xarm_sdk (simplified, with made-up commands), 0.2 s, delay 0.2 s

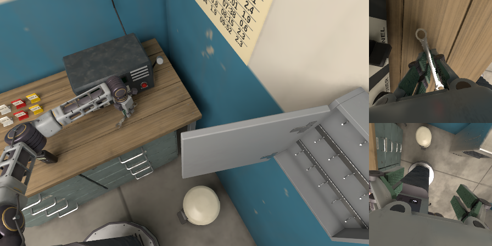R 420 -90 598, 0 0 -100, 0 -100 0, 112. L 494 663 47, 0 1 -100, 51 -86 -1, 13. Camera 503 30 1089, 20 38 -90, 89 -45 0
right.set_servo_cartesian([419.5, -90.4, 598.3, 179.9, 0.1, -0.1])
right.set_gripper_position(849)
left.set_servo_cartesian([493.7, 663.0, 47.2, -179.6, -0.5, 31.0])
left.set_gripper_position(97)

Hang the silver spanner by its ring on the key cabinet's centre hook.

right.set_servo_cartesian([419.2, -91.4, 598.3, 180.0, 0.0, -0.1])
left.set_servo_cartesian([522.2, 583.4, 82.5, -178.8, -5.1, 26.9])
left.set_gripper_position(0)
